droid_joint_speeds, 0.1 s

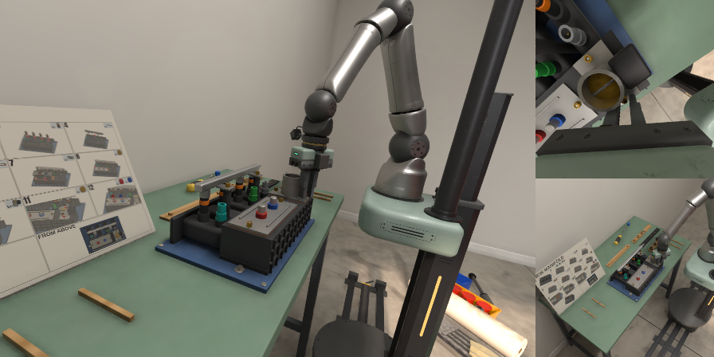R joints -25 18 29 128 -15 37 98, 281 296 106, 0 0 -100, -55 -84 0, 15. Torso joints 545. Base. Camera 136 960 311, 35 -90 -26, -91 -39 12

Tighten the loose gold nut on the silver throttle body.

[0.72, 0.07, 0.79, 0.04, -0.39, 0.09, -1.48, 0.86, -0.005, 0.000, 0.000, 0.00]
